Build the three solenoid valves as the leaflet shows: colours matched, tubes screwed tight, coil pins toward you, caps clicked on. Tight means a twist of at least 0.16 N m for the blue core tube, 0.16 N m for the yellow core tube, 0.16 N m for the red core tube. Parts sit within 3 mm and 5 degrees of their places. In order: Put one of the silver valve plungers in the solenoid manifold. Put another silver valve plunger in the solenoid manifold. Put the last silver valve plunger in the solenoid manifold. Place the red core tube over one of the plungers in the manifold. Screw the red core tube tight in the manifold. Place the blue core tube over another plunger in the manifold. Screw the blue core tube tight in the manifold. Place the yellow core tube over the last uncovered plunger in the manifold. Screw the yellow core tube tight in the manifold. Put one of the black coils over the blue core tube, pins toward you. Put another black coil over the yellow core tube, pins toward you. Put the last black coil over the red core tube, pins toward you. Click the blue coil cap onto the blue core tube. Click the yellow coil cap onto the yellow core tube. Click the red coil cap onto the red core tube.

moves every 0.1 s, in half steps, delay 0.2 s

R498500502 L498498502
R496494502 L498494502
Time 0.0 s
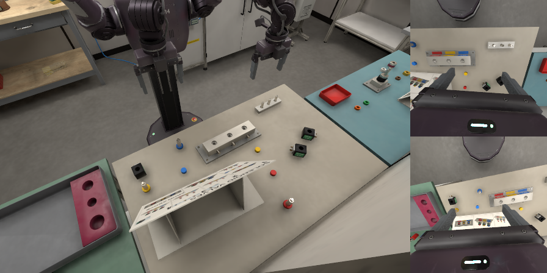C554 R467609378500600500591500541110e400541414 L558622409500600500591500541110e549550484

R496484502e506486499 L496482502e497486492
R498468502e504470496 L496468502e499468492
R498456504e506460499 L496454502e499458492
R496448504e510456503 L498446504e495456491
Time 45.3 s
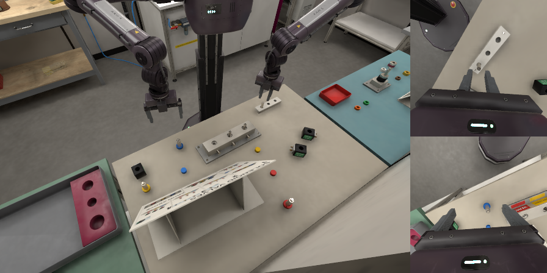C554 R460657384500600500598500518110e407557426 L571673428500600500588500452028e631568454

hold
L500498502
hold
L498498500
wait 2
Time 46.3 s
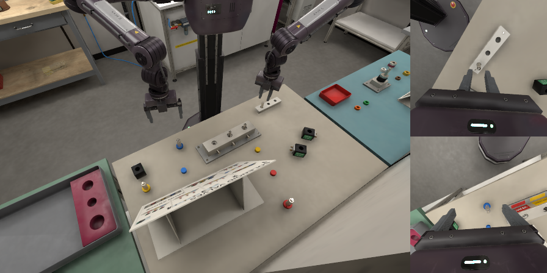C554 R460657384500600500598500518110e407557426 L571676428500600500588500452028e630569454

L500544500
L502532502
L502516502
L500506502
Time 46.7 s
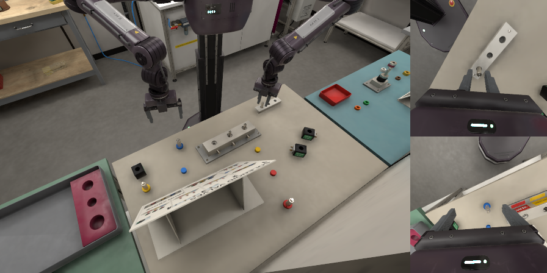C554 R460657384500600500598500518110e407557426 L571683428500600500588500452028e629574452

L500502502
L500500502
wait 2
L500500502500500500472
hold
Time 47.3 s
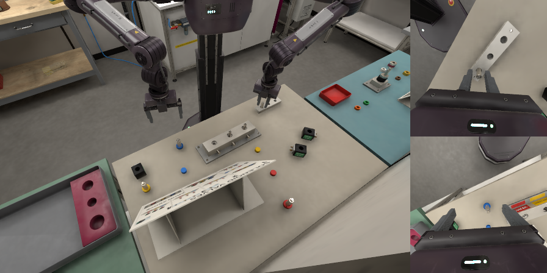C554 R460657384500600500598500518110e407557426 L571685428500600500588500452028e628575452

hold
hold
hold
hold
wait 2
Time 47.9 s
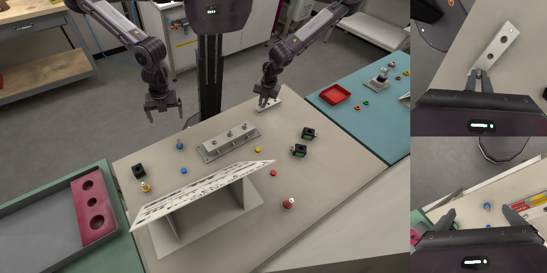C554 R460657384500600500598500518110e407557426 L571685428500600500588500452011e628575451

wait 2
L500482504500500502500e504486502
L500462504e507476507
L502444502e507472507
L502432502e507466511
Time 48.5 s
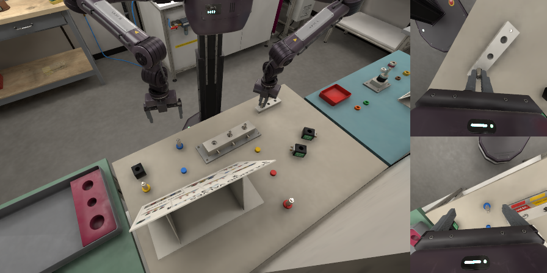C554 R460657384500600500598500518110e407557426 L571682428499600500588500452010e629572453

L500420502e509460515
L500414502
L502430502
L502454500
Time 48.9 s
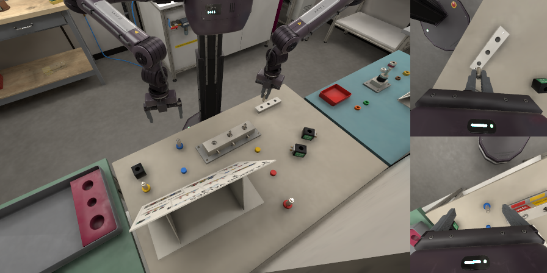C554 R460657384500600500598500518110e407557426 L571666428499600499588500452010e632563457

L500478500
L502492502
hold
L500500502
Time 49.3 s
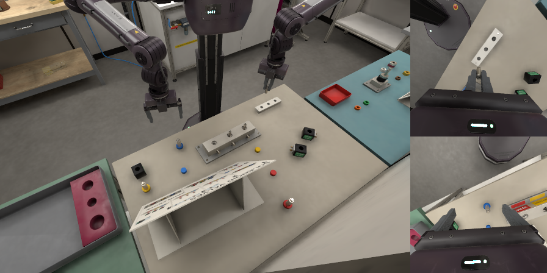C554 R460657384500600500598500518110e407557426 L571657428500600500588500452010e632561458

hold
hold
hold
L500500502
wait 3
B505496497
B513489492
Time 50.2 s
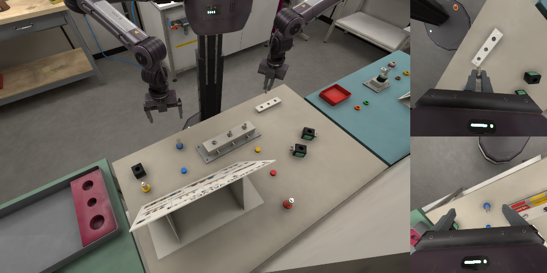C554 R460657384500600500598500518110e407557426 L571658428500600500588500452010e632561458

B523480487
B531473483
L491500493502500498500 B537468479
R494502499500500498500 B541465476
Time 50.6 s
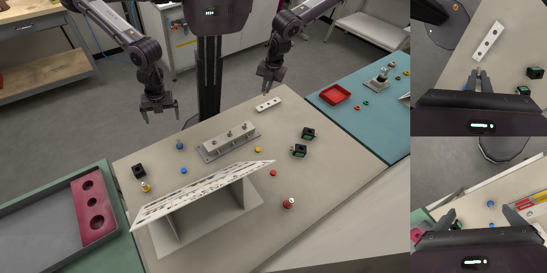C554 R453656378499600500599501515110e398557419 L565657419499600499586501449010e624561443

R499498506 B543463474
B542463475
B540465476
B536468479
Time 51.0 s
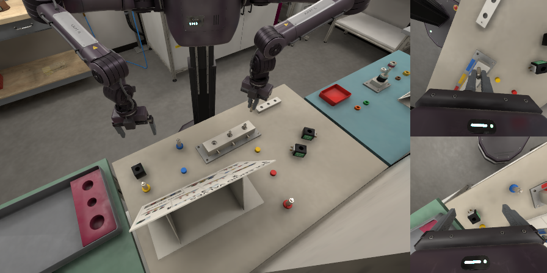C554 R426657359500600500600500507110e379557408 L541658390500600501582500442010e606561413

B530474482
L504498504 B522481486
B514488491
hold
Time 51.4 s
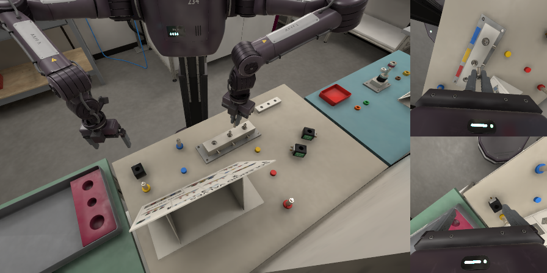C554 R409657349501600500600499501110e364557401 L526658374500600501578500438010e591561393

hold
hold
hold
hold
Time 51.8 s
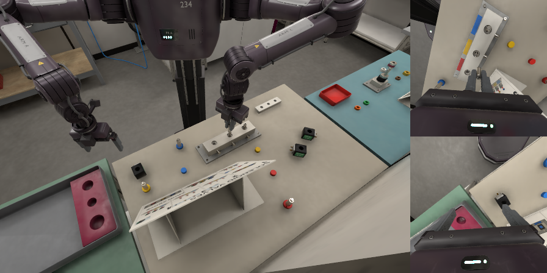C554 R408656349500600500600500500110e362557400 L525657373500600500578500437010e590561391

hold
hold
hold
hold
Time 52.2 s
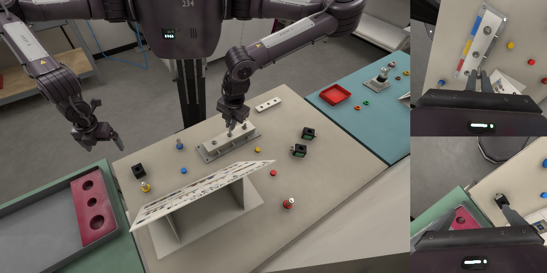C554 R407657348500600500600500500110e363557399 L524658372500600501578500437010e590561391

hold
L480504498500498500500
L455514492500496500500
L435528486498494500500
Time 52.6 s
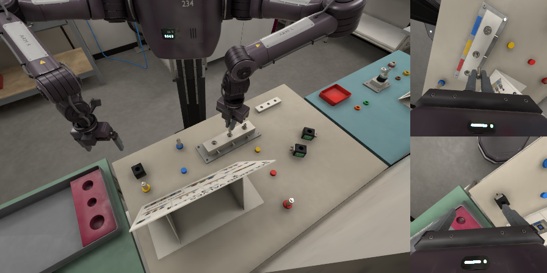C554 R407657349500600500600500500110e362557400 L522658372500600500578500438010e588561389

L429538485498494500500
L450540493500496500500
L480536500
L498522502e489510493
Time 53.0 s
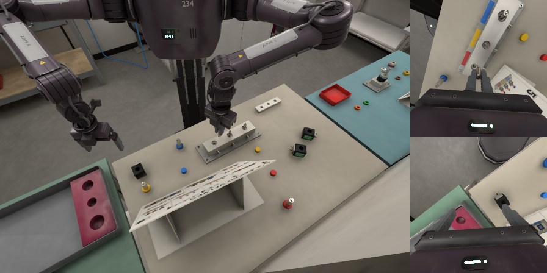C554 R407657348500600500600500500110e362557399 L510665369500600500580500440010e575566378

L504510502e496502498
Le500502500
hold
L500498502
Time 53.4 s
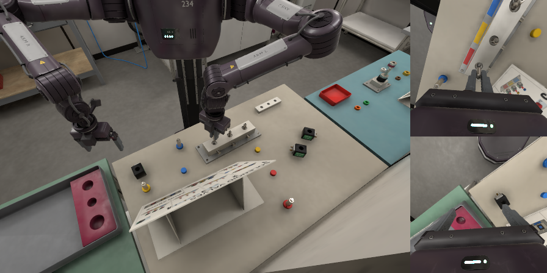C554 R407657348500600500600500500110e362558400 L509669369500600500581500441010e574568377

hold
hold
hold
hold
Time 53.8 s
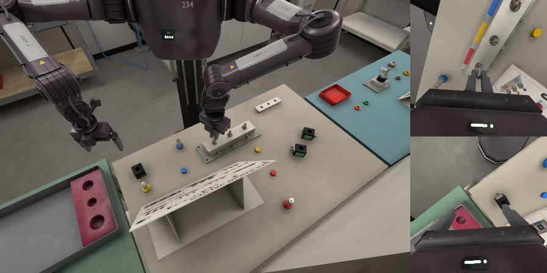C554 R407657348500600500600500500110e362558400 L508669369500600500581500441010e574568377

hold
L502500502
L502504500
L502510500
L502516502
L502518502
L502520502
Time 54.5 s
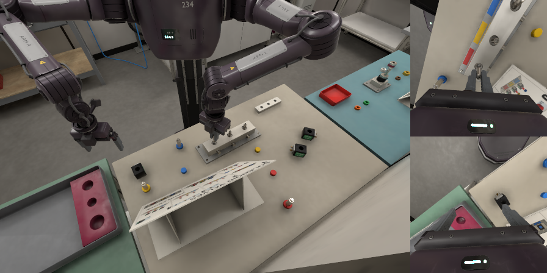C554 R407657348500600500600500500110e362558400 L508671369500600500581500441010e574569377

L502520502
L502518502
L500516502
L500514502
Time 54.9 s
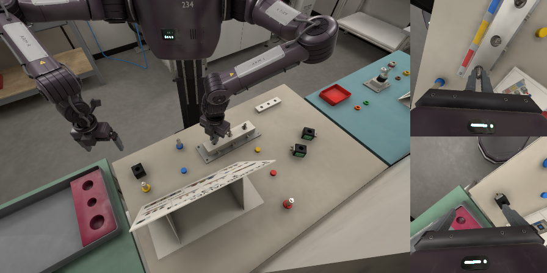C554 R407657348500600500600500500110e362558400 L508676369500600500581500441010e573572377

hold
L502500502
hold
hold
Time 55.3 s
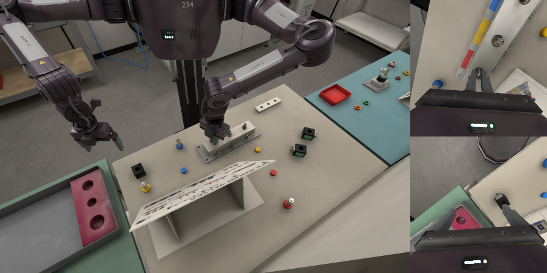C554 R407657348500600500600500500110e362558400 L508678369500600500581500441010e573573376

hold
L502500502500498500518
hold
hold
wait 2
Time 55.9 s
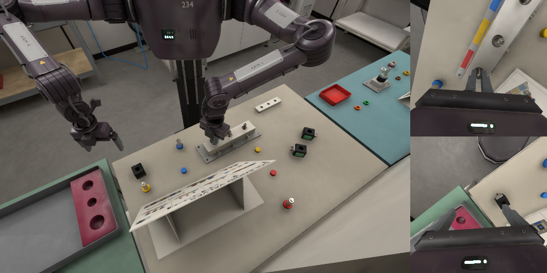C554 R407657348500600500600500500110e362558400 L508678369500600500581500442010e573573376

hold
hold
hold
L502480502500502500518e500484498
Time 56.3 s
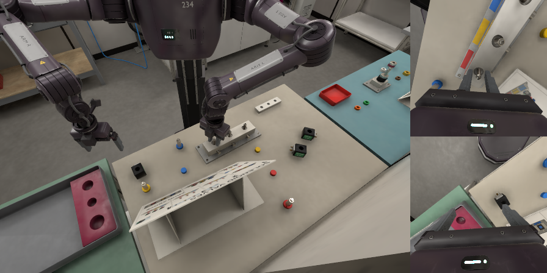C554 R407657348500600500600500500110e362558400 L508678369500600500581500442028e573573376

Re505494494 L502460502e506472503
L506448499e511468507
L518450496500498500500
L543468488
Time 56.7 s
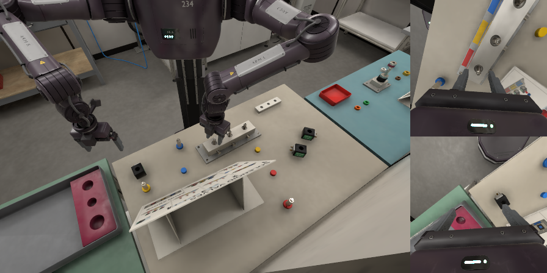C554 R407657348500600500600500500110e363557400 L509671368500600500581500441046e574568377

L568490478500496500500
L592502467
L608506462500496500500e559494554
L614506461500494500500e557496558
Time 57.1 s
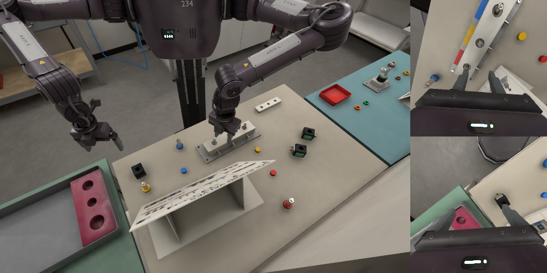C554 R407657348500600500600500500110e363557399 L526668362500600500582500443046e585566386

L612504459498494500500e549500555
L611506454500494500500e534500541
L606506446500496500500e518500524
L595506433500496498500
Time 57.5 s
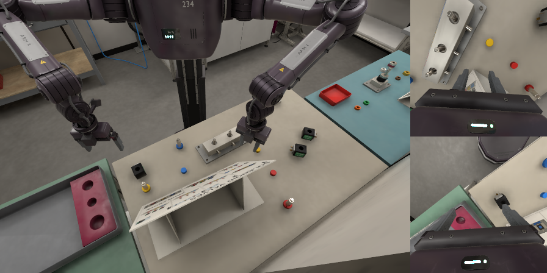C554 R407657348500600500600500500110e363557399 L551669351499600500585501447046e596565398

L580504417498494498500
L567506406498494500500
L558504399500494500500
L548502396e436506430
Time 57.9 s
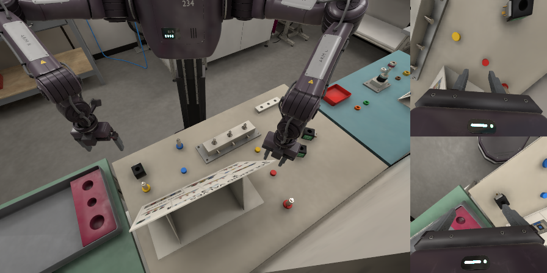C554 R407657348500600500600500500110e363557399 L567670335499600500586501450046e594566395

L540502399498496498500
L524502416498496498500
L510502437498496498500e430536451
L500500462e449532467
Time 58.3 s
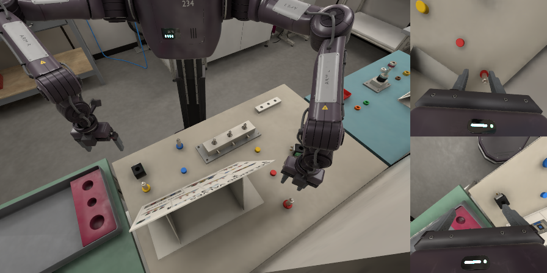C554 R407657348500600500600500500110e363557399 L576672313499600501588501452046e580569381

L496498482
L499498494
L500500500
hold
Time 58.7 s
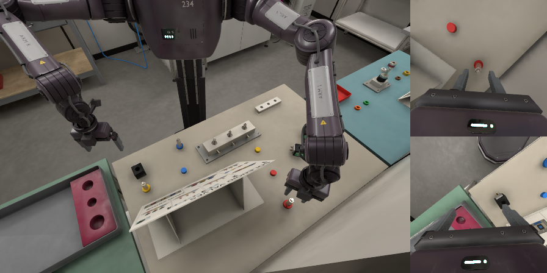C554 R407657348500600500600500500110e362557400 L575672306500600500588500453046e573573377

hold
hold
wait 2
L499496506
hold
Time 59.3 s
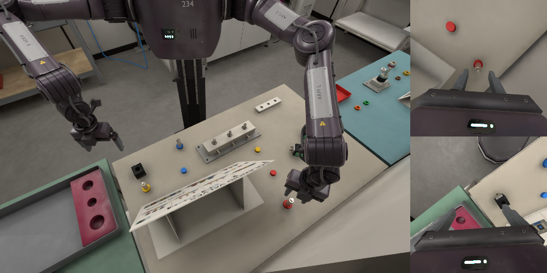C554 R407657348500600500600500500110e362557400 L575672306500600500588500453046e573573377

hold
hold
L496514502
L494532499500500502500
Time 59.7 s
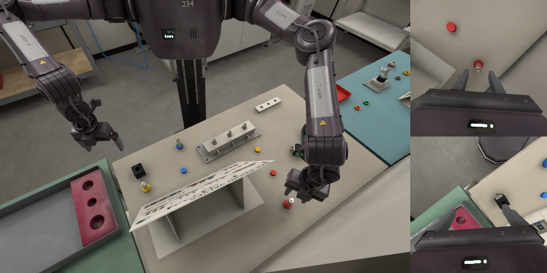C554 R407657348500600500600500500110e362557400 L575672306500600500588500453046e573573377

L496548502
L498554504
L498554504500500500500
L500546504
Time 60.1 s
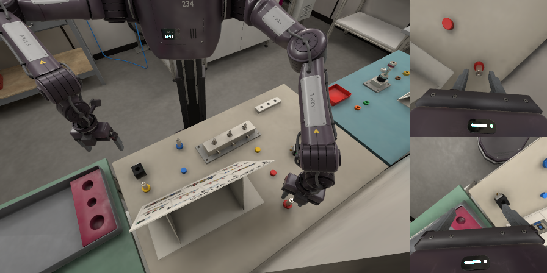C554 R407657348500600500600500500110e362557400 L574682306499600500588501453046e569580375

L500532504
L499518506
L499506506
L501500506
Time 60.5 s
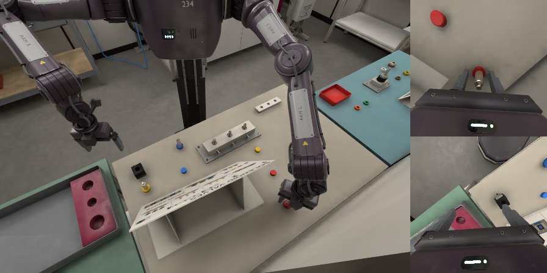C554 R407657348500600500600500500110e362557400 L574690306499600500588501453046e563587374

hold
L499498506
hold
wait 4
L499496508
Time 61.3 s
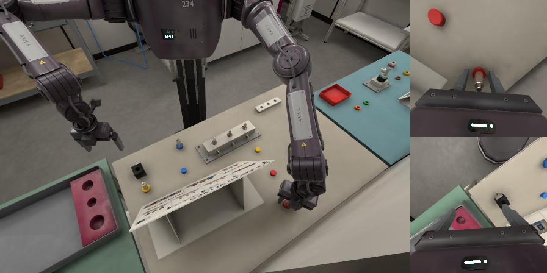C554 R407657348500600500600500500110e362557400 L574690305499600500588501453046e563587374

hold
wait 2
L499498506500500500460
L499498506500500500460
L499498506500500500460
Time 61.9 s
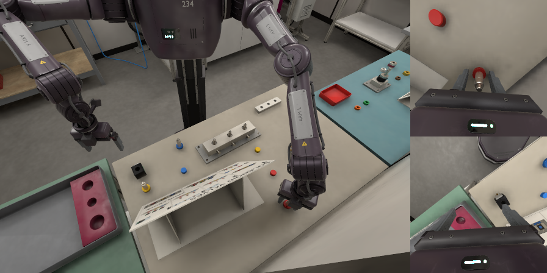C554 R407657348500600500600500500110e362557400 L574690306499600500588501453046e563587374

hold
L499498508500500500463
hold
hold
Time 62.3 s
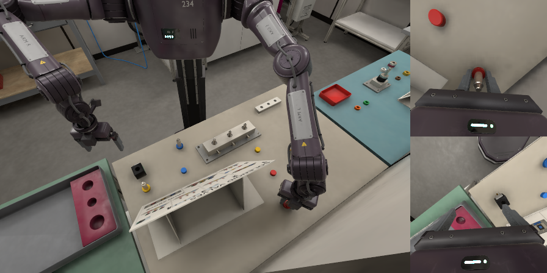C554 R407657348500600500600500500110e362557400 L574690306499600500588501453031e563587374

hold
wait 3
L499476506
L499454506500500498500
L501430508
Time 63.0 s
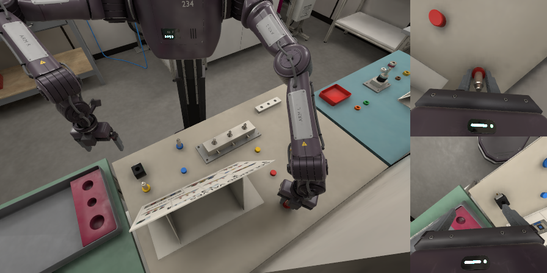C554 R407657348500600500600500500110e362557400 L574690306499600501588501453031e565586374

L502418516
L507424531500498500500e548442523
L508444547
L493468570
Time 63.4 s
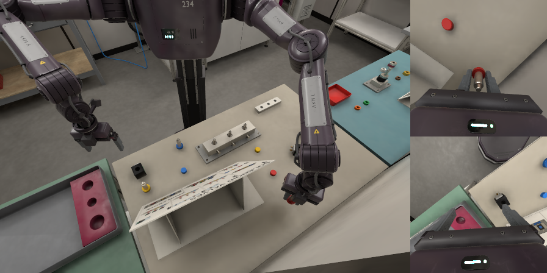C554 R407657348500600500600500500110e362557400 L575674307500600500589500454031e576573378

L473486588
L456492602500498500500
L445490609e551492557
L435490610502498502500e536492546
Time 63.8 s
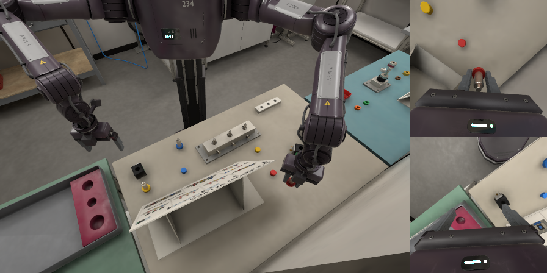C554 R407657348500600500600500500110e363557400 L572669324501600500589499454031e592568392

L426490605502498502500
L413492590500498500500
L400492575502498500500
L390492562502498500500
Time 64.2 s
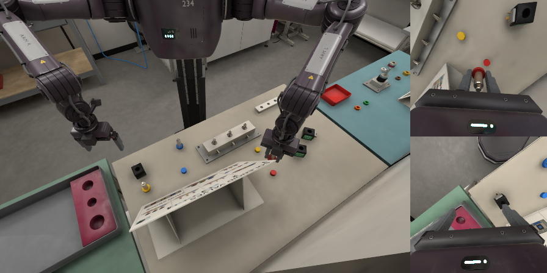C554 R407657348500600500600500500110e363557399 L557667347500600499590499456031e599567401

L385492551e459496446
Re502506496 L385494547500498500500e446496437
L389494546e438502436
L399498543502498502500e435508442
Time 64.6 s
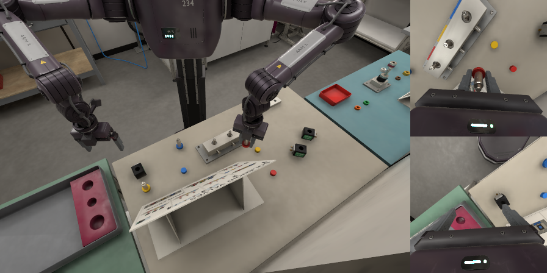C554 R407657348500600500600500500110e363557399 L533665360501600500590499457031e590567390

L412502536
L439508526
L466510515
L487508509
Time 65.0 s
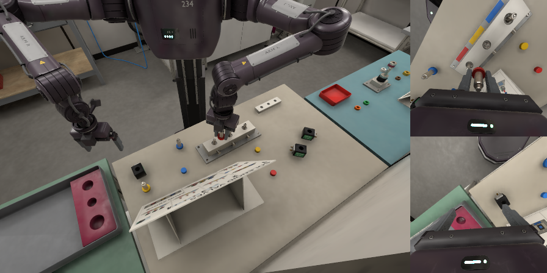C554 R407657348500600500600500500110e362557400 L511665368500600500591500459031e577569379

L498506504
hold
hold
hold
